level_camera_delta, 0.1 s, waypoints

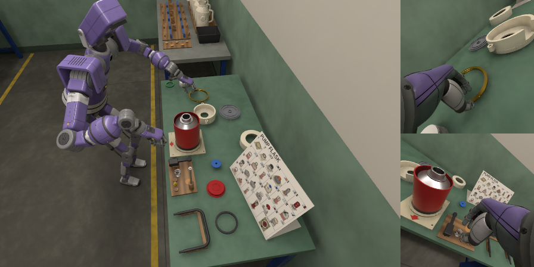R -213 890 725, 1 100 0, 100 -1 6, 18, tips 15 31 124, 24 63 126, 6 63 125, -10 41 66. L -82 1083 1394, 10 99 -1, -99 10 12, 24, tips 15 -27 125, 23 -66 125, 7 -67 125, -10 -41 66. Base. Camera 1122, 0 75 67, 100 0 0

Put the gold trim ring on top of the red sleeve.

R500500500501501501500r500500500 L500522500500500500499t500500500i500500500m500500500r500500500 B500500500
